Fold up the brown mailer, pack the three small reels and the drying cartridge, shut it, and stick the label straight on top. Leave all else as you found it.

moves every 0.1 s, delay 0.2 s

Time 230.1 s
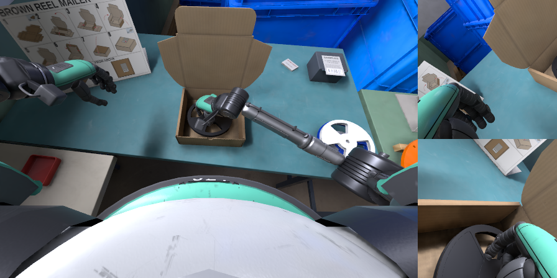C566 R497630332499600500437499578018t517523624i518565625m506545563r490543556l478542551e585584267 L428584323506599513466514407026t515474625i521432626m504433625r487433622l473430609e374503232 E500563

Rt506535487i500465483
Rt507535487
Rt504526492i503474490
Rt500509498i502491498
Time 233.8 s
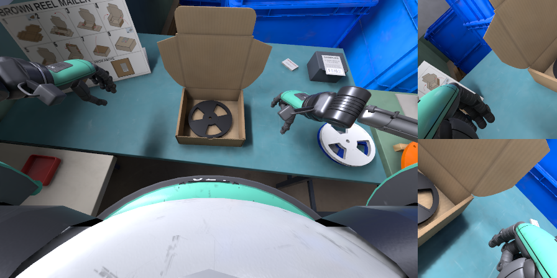C566 R558609321499600500486500599060t515496624i515598626m506543574r490540566l478539560e626543242 L428584323506599513466514407026t515474625i521432626m504433625r487433622l473430609e374503232 E500563

R550499486499514500500
R549498485500514500500
R549498485500514500500
R550499487499515500500
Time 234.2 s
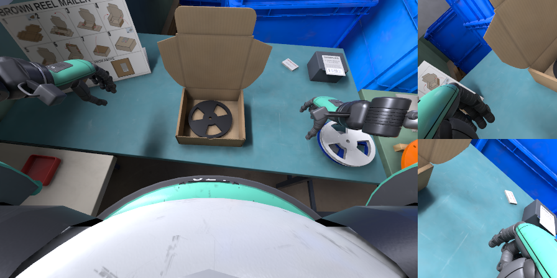C566 R583609316500600500509500600060t515496624i515598626m506543574r490540566l478539560e626511242 L428584323506599513466514407026t515474625i521432626m504433625r487433622l473430609e374503231 E500563

R551501489499515499500
R551502490499514499500
R547501490499513499500
R529500494500508499500
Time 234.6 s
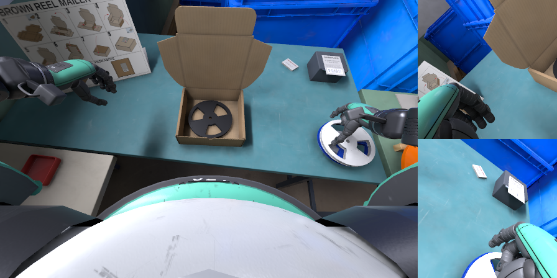C566 R605609310500600500530500595060t515496624i515598626m506543574r490540566l478539560e623498237 L428584323506599513466514407026t515474625i521432626m504433625r487433622l473430609e374503232 E500563

R510500498
L500500500
hold
hold
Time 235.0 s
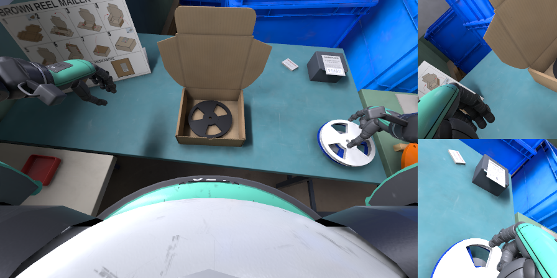C566 R615609308500600500539500592060t515496624i515598626m506543574r490540566l478539560e622496234 L428584323505599513466514407026t515474625i521432626m504433625r487433622l473430609e374503232 E500563

hold
R501515500500500501500t500506500i500495500
R503530500t500512500i500489500
R503532500t500512500i500489500
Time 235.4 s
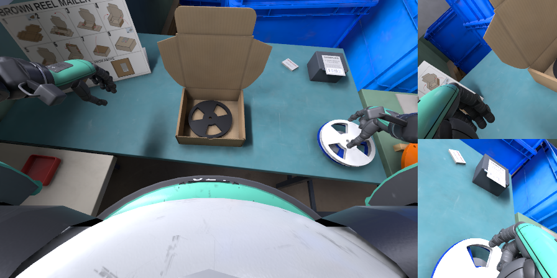C566 R615610308501600500539500592060t515496624i515598626m506543574r490540566l478539560e622496234 L428584323506599513466514407026t515474625i521432626m504433625r487433622l473430609e374503232 E500563

R502524501t500512500i500490500
R501518501t500512500i500489500
R500513500t500511500i500489500
R499507499t500510500i500489500
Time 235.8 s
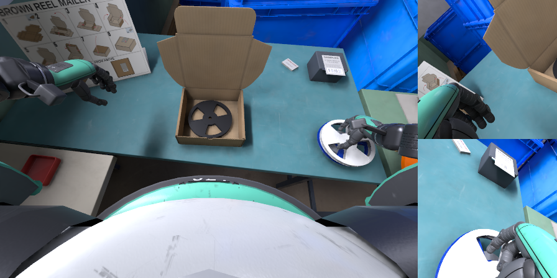C566 R616622309499600500539500592039t515510624i515585626m506543574r490540566l478539560e625507235 L428584323505599513466514407026t515474625i521432626m504433625r487433622l473430609e374503232 E500563

Rt500509500i500488500
Rt500508500i501487500
Rt501504499i502491498r500500499
Rt502518495i503479494m500500498r500500497l501500498
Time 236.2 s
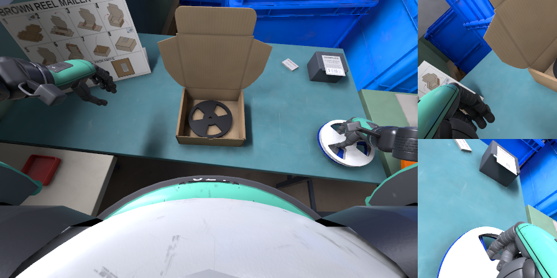C566 R616624309500600501539499592023t515521625i514575626m506543574r490540566l478539560e627511236 L429584323506599513466514407026t515474625i521432626m504433625r487433622l473430609e374503232 E500563

Rt503533487i505467486m500500497l501500497
Rt504537485i505465485m500500497r500500497
Rt504538484i505464484m500500497r500500497l501500497
Rm500500497r500500497
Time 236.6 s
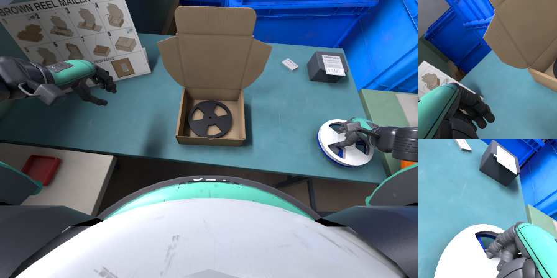C566 R616624309500600500539500592015t515526623i519568624m506543572r490540564l479539558e627511236 L428584323506599513466514407026t515474625i521432626m504433625r487433622l473430609e374503232 E500563

Rt507536485i504464484m500500497r500500497l501500498
Rm500500497r500500497l500500498
hold
Rm500500497r500501497l500500498
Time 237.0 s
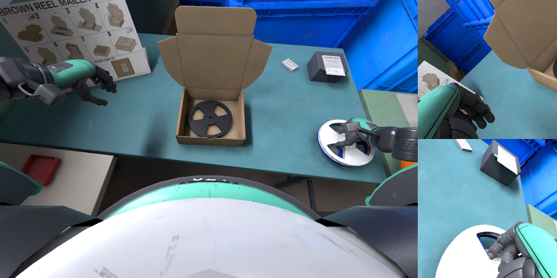C566 R616624309500600500539500592015t515526623i515568624m507543568r490540560l479539555e627511236 L429584323506599513466514407026t515474625i521432626m504433625r487433622l473430609e374503232 E500563

hold
hold
R501487500t504536484m500501498r499501499l500501499
R499473500
R490465503500497500500
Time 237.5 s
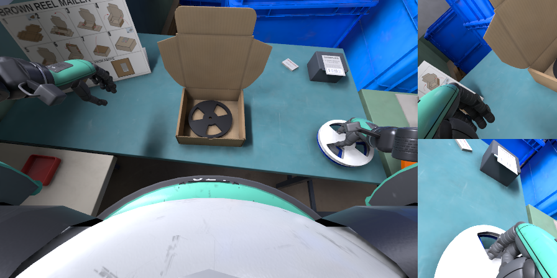C566 R616624309500600500539500592015t516526624i515568624m507543565r491540557l479539553e627511236 L429584323506599513466514407026t515474625i521432626m504433625r487433622l473430609e374503232 E500563

R476467505500494500500m500501499r500502499l500501499
R460478508500489500500e495487507
R447490510500486500500
R442496512500484500500
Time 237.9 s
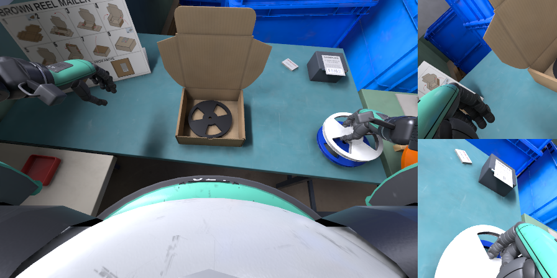C566 R611612310500600500535500594015t516527623i515568624m507545563r490541557l478540552e623500235 L428584323505599513466514407026t515474625i521432626m504433625r487433622l473430609e374503232 E500563

R442497513500484501500
R443499515500484501500
R443499516501484500500
R442498515501484500500
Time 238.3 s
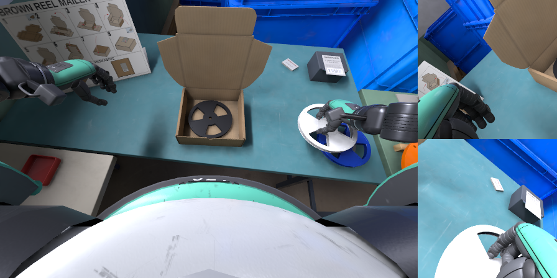C566 R587609315500600500513500599015t516527623i515568624m507545563r490543556l478541551e625506240 L428584323505599513466514407026t515474625i521432626m504433625r487433622l473430609e374503232 E500563

R441497513501485500500
R440496510501485500500
R439495507501485500500
R439496508501485501500t503535485l500501500
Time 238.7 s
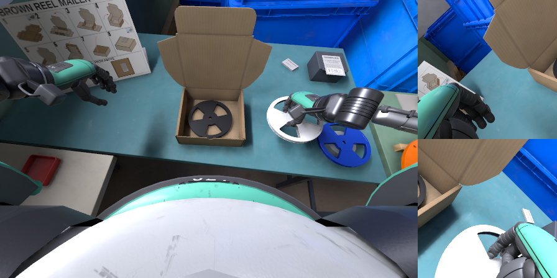C566 R562609321500600499491501600015t516527623i515569624m507545563r490543556l478541551e627538241 L428584323505599513466514407026t515474625i521432626m504433625r487433622l473430609e374503232 E500563

R439498510501485501500
R440499511501485500500
R441499511501485500500
R441499511501485501500e460522536
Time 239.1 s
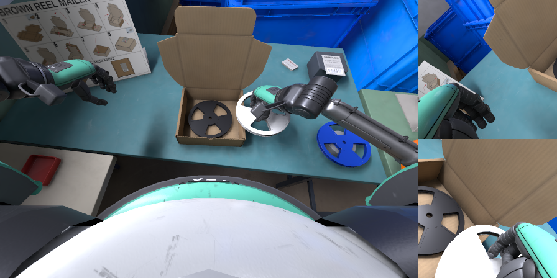C566 R536608325500600499469500595015t516527623i515569624m507545563r490543556l478542551e613568251 L428584323505599513466514407026t515474625i521432626m504433625r487433622l473430609e374503232 E500563

R441500511501485501500e460515535
R444502510501486501500
R451505509500488501500
R470518506500493501500
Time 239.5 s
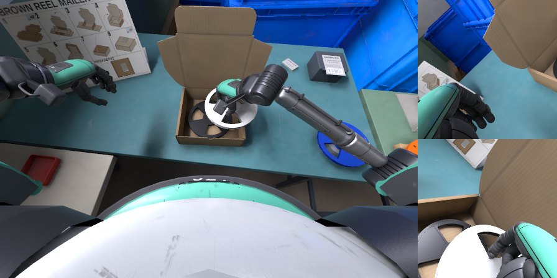C566 R511608329500600500448500586015t516527623i515569624m507545563r490543556l478542551e595579266 L428584323505599513466514407026t515474625i521432626m504433625r487433622l473430609e374503232 E500563

R490532502t502535485
R501540499
R502538499
R501529499
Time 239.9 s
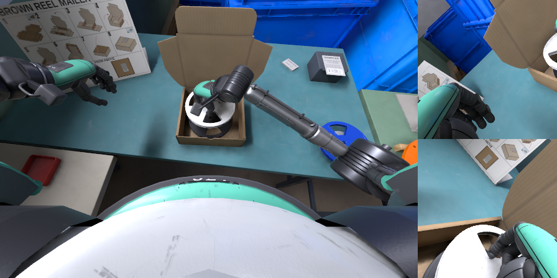C566 R497616332500600499438501579015t516527623i515569624m507545563r490543556l478542551e585582271 L429584323506599513466514407026t515474625i521432626m504433625r487433622l473430609e375503231 E500563

R500518500501500500500t503533486i506464485
R501508500
R501502500
hold
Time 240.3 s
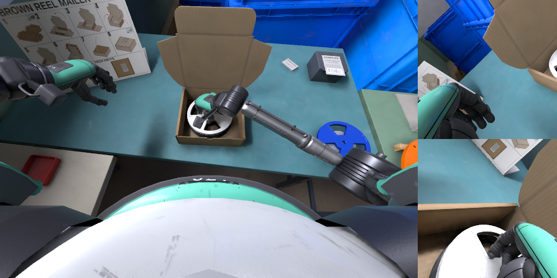C566 R497629332500600500438500579015t515527623i515569625m507545563r490543556l478542551e584585267 L428584323505599513466514407026t515474625i521432626m504433625r487433622l473430609e374503232 E500563

hold
R500500500t503517495i501481494
Rt501500500i500499500
Rt500499500i500501500
